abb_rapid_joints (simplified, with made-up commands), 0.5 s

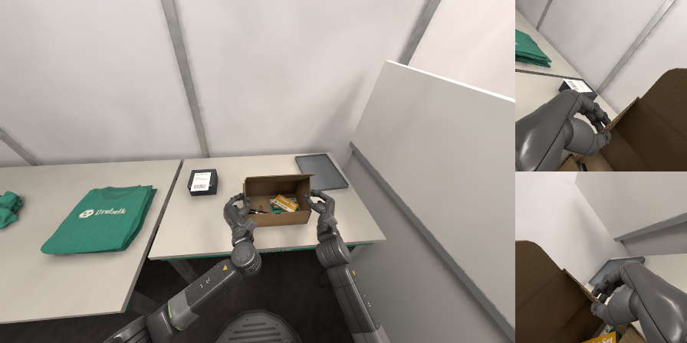R joints -12 9 -5 117 -37 -28 121, 478 -233 139, 87 44 -23, 47 -88 11, 4, tips 16 37 125, 25 57 127, 7 54 126, -11 43 56, -22 42 51. L joints 15 10 -58 103 -61 -72 153, 482 11 138, 87 -44 -23, -47 -87 -11, 3, tips 16 -37 124, 25 -56 126, 7 -54 125, -10 -43 56, -22 -42 51. Torso joints 347. Base. Camera 77 -7 645, 73 -6 -68, -8 -100 0
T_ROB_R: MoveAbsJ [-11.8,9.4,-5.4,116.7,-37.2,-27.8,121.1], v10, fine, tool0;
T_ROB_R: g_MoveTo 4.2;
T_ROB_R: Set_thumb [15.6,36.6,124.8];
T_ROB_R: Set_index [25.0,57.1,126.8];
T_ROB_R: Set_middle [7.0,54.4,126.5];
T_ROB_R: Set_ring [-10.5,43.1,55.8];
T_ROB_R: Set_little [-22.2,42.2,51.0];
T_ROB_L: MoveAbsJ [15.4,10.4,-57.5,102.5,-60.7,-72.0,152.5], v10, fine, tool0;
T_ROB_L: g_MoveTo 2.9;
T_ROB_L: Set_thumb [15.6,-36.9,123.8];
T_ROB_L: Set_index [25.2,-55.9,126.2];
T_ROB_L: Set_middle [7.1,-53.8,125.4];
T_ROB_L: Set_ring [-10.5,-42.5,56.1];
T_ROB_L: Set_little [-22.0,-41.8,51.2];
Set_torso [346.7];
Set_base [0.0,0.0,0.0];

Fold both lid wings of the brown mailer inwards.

T_ROB_R: MoveAbsJ [-11.6,10.3,-5.9,116.4,-36.2,-28.0,120.8], v10, fine, tool0;
T_ROB_R: g_MoveTo 19.2;
T_ROB_R: Set_thumb [14.6,29.1,124.3];
T_ROB_R: Set_index [24.7,66.2,125.6];
T_ROB_R: Set_middle [7.0,64.0,126.0];
T_ROB_R: Set_ring [-10.5,42.1,57.3];
T_ROB_R: Set_little [-21.7,40.7,53.5];
T_ROB_L: MoveAbsJ [15.4,10.7,-57.7,102.7,-59.9,-71.3,152.1], v10, fine, tool0;
T_ROB_L: g_MoveTo 0.0;
T_ROB_L: Set_thumb [15.8,-48.3,120.1];
T_ROB_L: Set_index [21.8,-43.8,121.7];
T_ROB_L: Set_middle [6.0,-45.8,121.4];
T_ROB_L: Set_ring [-10.2,-42.4,56.1];
T_ROB_L: Set_little [-21.5,-41.4,51.3];
